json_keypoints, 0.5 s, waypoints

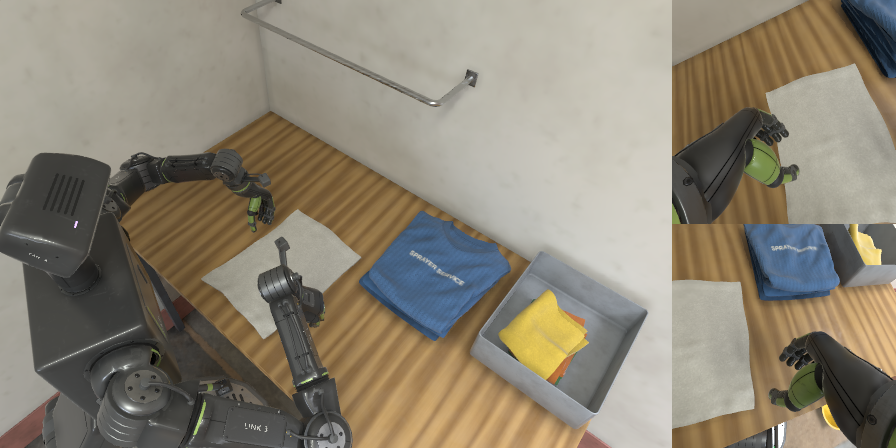R 381 -44 944, -25 35 -90, 88 -30 -36, 46, tips 15 16 124, 21 77 126, 4 78 126, -13 78 122, -27 80 110. L 408 251 939, -22 -37 -90, -79 -47 39, 47, tips 15 -16 124, 21 -77 126, 4 -78 126, -13 -78 122, -28 -80 109. Base. Camera 202 -584 1924, 30 57 -76, 88 -47 0
{"right": {"points": [411.4, -85.4, 1051.9, 351.7, -33.6, 955.7, 410.2, -53.5, 931.6], "thumb": [14.8, 16.2, 124.4], "index": [21.3, 77.3, 125.7], "middle": [3.8, 77.5, 125.8], "ring": [-12.8, 78.1, 121.7], "little": [-27.2, 80.3, 109.7]}, "left": {"points": [434.6, 296.0, 1046.8, 381.5, 235.7, 951.6, 434.2, 267.1, 925.6], "thumb": [14.8, -16.1, 124.3], "index": [21.3, -77.5, 125.8], "middle": [4.0, -77.8, 125.8], "ring": [-12.6, -78.0, 121.6], "little": [-27.9, -80.2, 109.4]}, "base": [0.0, 0.0, 0.000]}

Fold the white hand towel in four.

{"right": {"points": [385.8, -3.3, 1062.6, 336.6, -6.9, 948.0, 403.6, 1.8, 939.2], "thumb": [14.8, 14.8, 124.4], "index": [21.3, 78.7, 125.7], "middle": [3.8, 79.4, 125.8], "ring": [-12.8, 79.0, 121.7], "little": [-27.3, 82.3, 108.9]}, "left": {"points": [459.4, 268.1, 1057.4, 408.8, 258.4, 943.7, 475.7, 268.7, 933.7], "thumb": [14.8, -14.8, 124.3], "index": [21.4, -79.0, 125.0], "middle": [4.0, -78.8, 124.8], "ring": [-12.6, -79.0, 121.6], "little": [-27.9, -81.1, 109.4]}}
